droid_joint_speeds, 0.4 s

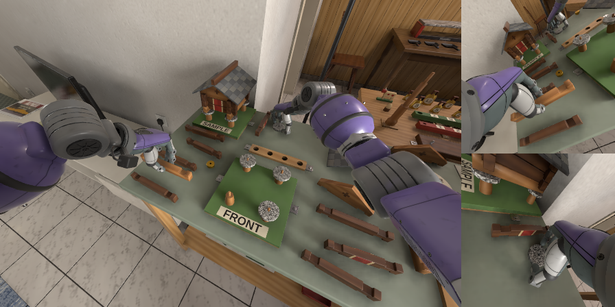R joints 88 19 -34 49 46 -60 -11, 722 -192 0, 0 0 -100, 93 36 0, 31, tips 16 15 108, 16 78 109, 6 43 74, -10 40 66. L joints 77 62 -50 128 54 -70 35, 474 177 77, 0 0 -100, -91 42 0, 11, tips 15 -33 124, 24 -58 126, 6 -59 125, -10 -42 56. Torso joints 365. Base. Head 0 48. Camera 184 0 442, 67 0 -74, 0 -100 0

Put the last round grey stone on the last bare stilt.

[0.00, -0.01, 0.00, -0.03, 0.00, 0.02, -0.02, 0.73, 0.000, 0.006, -0.001, 0.001, -0.006, -0.001, 0.000, 0.000, 0.000, 0.000, 0.000, 0.000, 0.00, 0.00, 0.00, 0.00, 0.00, 0.00, 0.00, 1.00, 0.000, 0.000, 0.000, 0.000, 0.000, 0.000, 0.000, 0.000, 0.000, 0.000, 0.000, 0.000, 0.000, 0.000, 0.000, 0.000, 0.00, 0.00]
